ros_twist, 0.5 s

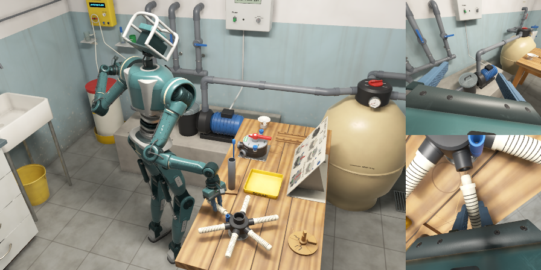R -37 -582 835, -1 -20 -98, -100 -1 1, 24. L 213 536 1143, 97 -11 -20, -16 -94 -28, 110. Base. Camera -831 -1498 2058, 52 65 -55, 77 -64 -4

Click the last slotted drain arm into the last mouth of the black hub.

right_twist: {linear: {x: -0.001, y: -0.052, z: 0.001}, angular: {x: -0.01, y: 0.01, z: -0.02}}
right_gripper: {position: 0.000}
left_twist: {linear: {x: 0.000, y: 0.000, z: 0.000}, angular: {x: 0.00, y: 0.00, z: 0.00}}
left_gripper: {position: 0.110}
cmd_vel: {linear: {x: 0.000, y: 0.000}, angular: {z: 0.000}}
